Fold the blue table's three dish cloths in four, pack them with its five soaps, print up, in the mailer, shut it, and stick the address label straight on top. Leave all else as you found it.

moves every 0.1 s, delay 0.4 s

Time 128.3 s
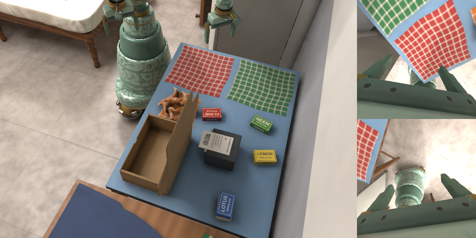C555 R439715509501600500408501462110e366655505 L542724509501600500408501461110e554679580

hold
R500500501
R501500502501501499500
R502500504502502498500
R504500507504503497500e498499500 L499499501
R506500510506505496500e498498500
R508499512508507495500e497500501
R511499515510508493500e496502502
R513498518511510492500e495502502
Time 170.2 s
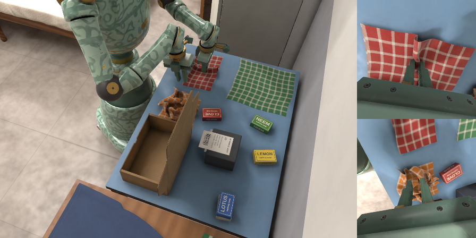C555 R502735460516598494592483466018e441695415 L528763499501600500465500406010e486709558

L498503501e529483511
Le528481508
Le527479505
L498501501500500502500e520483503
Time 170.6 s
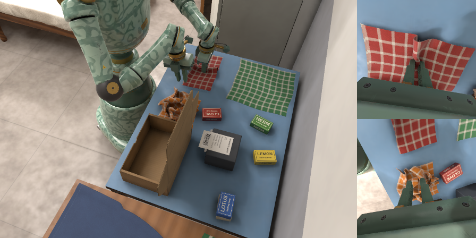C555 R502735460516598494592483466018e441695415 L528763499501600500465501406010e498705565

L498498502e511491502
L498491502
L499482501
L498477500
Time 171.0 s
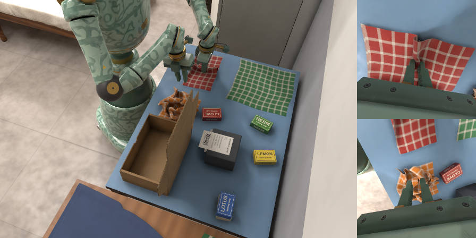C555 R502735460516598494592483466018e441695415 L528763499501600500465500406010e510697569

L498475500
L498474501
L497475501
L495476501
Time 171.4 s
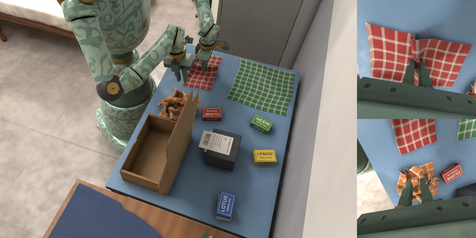C555 R502735460516598494592483466018e441695415 L528759500500600500465500406010e514694570

L493476501
L492476502
L491476502e511485502
L489478502
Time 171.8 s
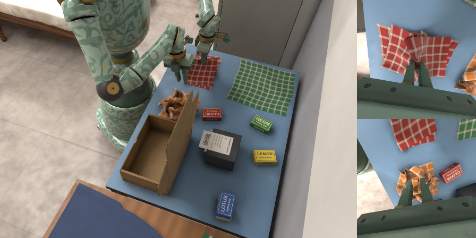C555 R502735460516598494592483466018e441695415 L527748500500600500465500406010e517690572

L488481503
L484486504
L481491504
L478496504
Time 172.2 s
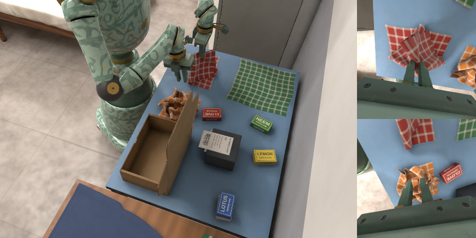C555 R502735460516598494592483466018e441695415 L524737500500600499466499406010e521686573

L477499505
L480499504
L486500503
L492500502
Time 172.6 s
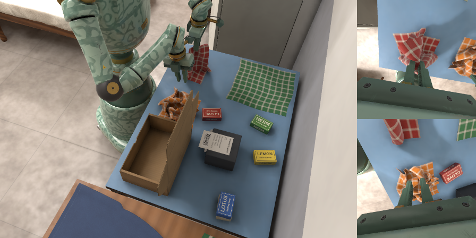C555 R502735460516598494592483466018e441695415 L516731502500600500466500406010e524682574

hold
hold
hold
hold
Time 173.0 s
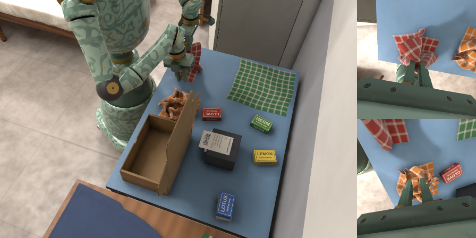C555 R502735460516598494592483466018e441695415 L508731504500600500466499406010e524682574

hold
hold
hold
hold
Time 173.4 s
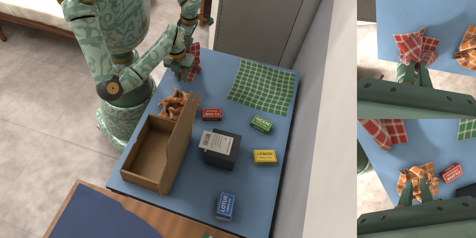C555 R502735460516598494592483466018e441695415 L508731504499600500466499406010e524682574

hold
hold
hold
hold
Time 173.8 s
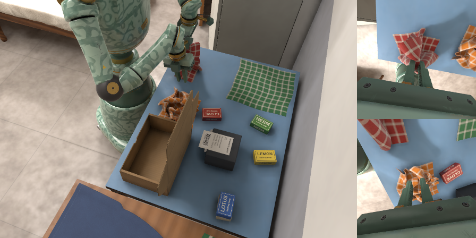C555 R502735460516598494592483466018e441695415 L508731504500600500466499406010e524682574

hold
L497501501
L495504502
L491508504e494509502
L488510505
L487512505
L487513506
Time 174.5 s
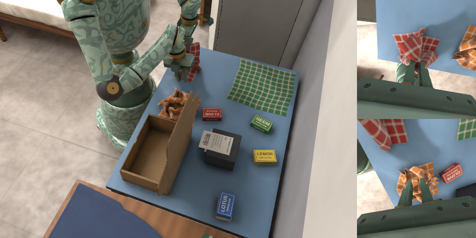C555 R502735460516598494592483466018e441695415 L507731504500600500466500406010e523683575

L487514506
L488516505
L490517504
L491517504
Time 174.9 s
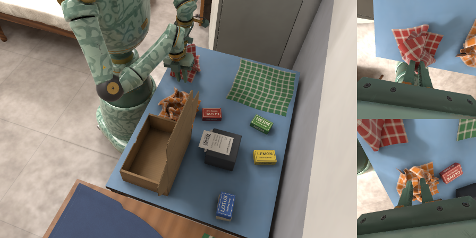C555 R502735460516598494592483466018e441695415 L503736506500600500466500406010e521686576

L492517504
L493515504
L494511503
L496507502
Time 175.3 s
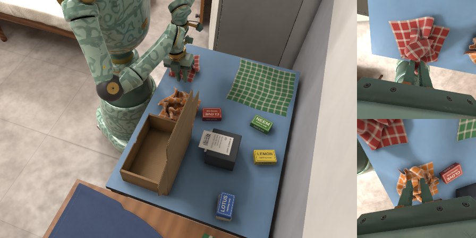C555 R502735460516598494592483466018e441695415 L498744508500600500466500406010e516692578

L498504501
L499501500
hold
hold
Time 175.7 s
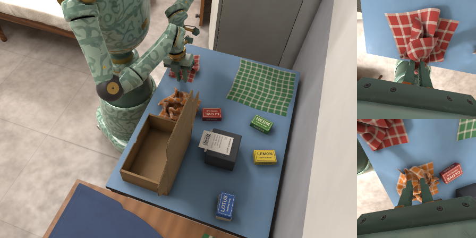C555 R502735460516598494592483466018e441695415 L495749510500600500465500406010e514695580

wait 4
R500500500500500500517 L500499499501500499525
hold
L500500500500500500500
L500500501
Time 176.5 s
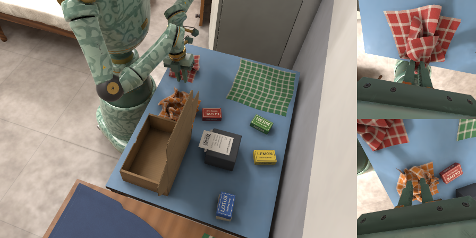C555 R502735460516598494592483466018e441695415 L495750510500600500465500406010e513695580

R499499501
hold
L499497500
L500493501500501500500
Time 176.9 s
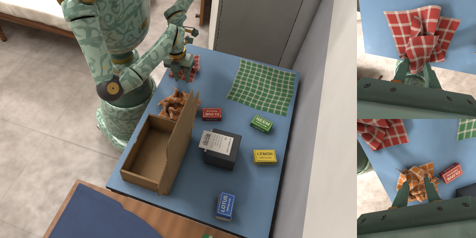C555 R502736460516598494592483466035e441695415 L495750509500600500465500406035e513695579

R500500500 L501487502500502500500
L501480502500504500500
R500500501 L501477502500506500500e509491499
R500500501501499500500 L502478503500507500500
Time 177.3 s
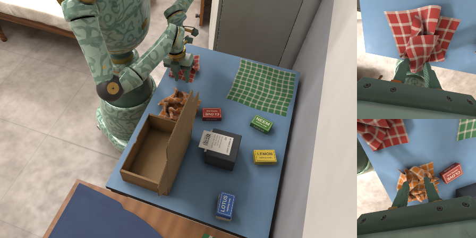C555 R502735460516598494592483466035e441695415 L494749509500600500465500406035e514695579

R501500503 L504483505500509500500
R501501504500500501500 L507489505501513500500
R501501505500500502500 L509494506501515500500
R502501506501500502500 L510498506500516500500
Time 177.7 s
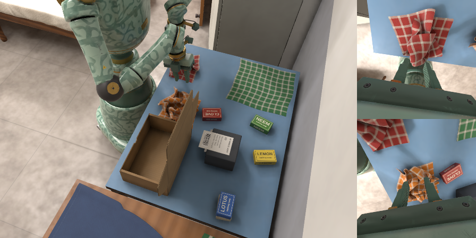C555 R502736461516599494593483466035e441695415 L495740511500600500458500409035e518690579

R502501506501500502500 L510499506500517500500
R501501506501500502500 L510499506500517500500
R501501506501500502500 L510499506500517500500
R502501506501500502500 L510499506500517500500e498501510
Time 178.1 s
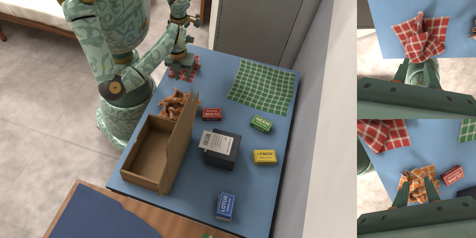C555 R503736462514599495593485467035e442696416 L498736513500600500442501419035e520687580

R502501506500500502500 L510499506500517500500
R501501506500500502500 L510499507500517500500
R501502506501500502500 L510499507500517500500
R502502506501500502500 L510499506500517500500
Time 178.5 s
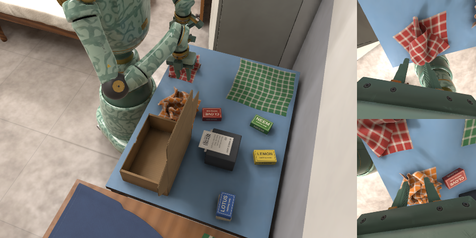C555 R503737465511599496593488466035e445696418 L503736515500600500423500437035e521686584

R502501506501500502500 L511499506500517500500
R502501507501500502500 L510500506500517500500
R502503508501500502500 L509502505500517500500
R503505510 L509505504500517499500
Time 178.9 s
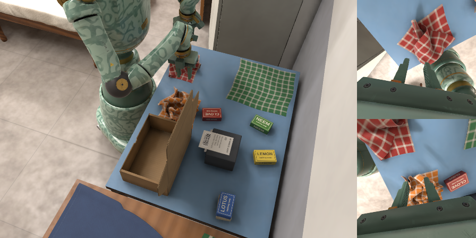C555 R504738468508600497594491466035e447696420 L507736518500600500409500459035e520686588

R504507512500500501500 L509508503500517499500
R505508514500500502500 L508511503500517500500
R506509516501500502500 L508512503499517500500
R506509516 L508512503499517500500
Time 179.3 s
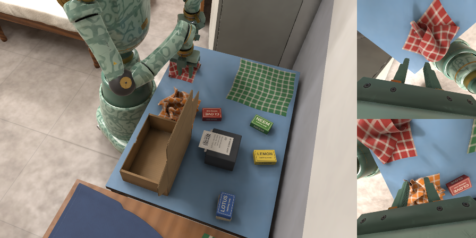C555 R505739471505600499594495466035e450696423 L512736520500600501401500484035e520685591

R505509515501500501500 L508512502500516500500e494507503
R505509514 L508512502500516500500
R504508512500500501500 L506509502500513500500
R503505509500500501500 L504506502500509500500
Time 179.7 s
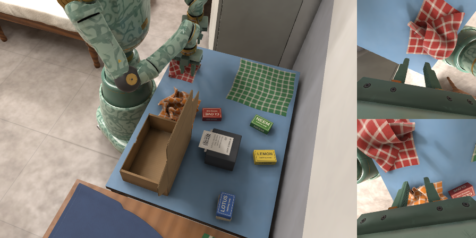C555 R508743477502600499594498466035e454698428 L516741522500600500401500510035e519687594

R501502505 L502504501500505500500
R500500502
hold
hold
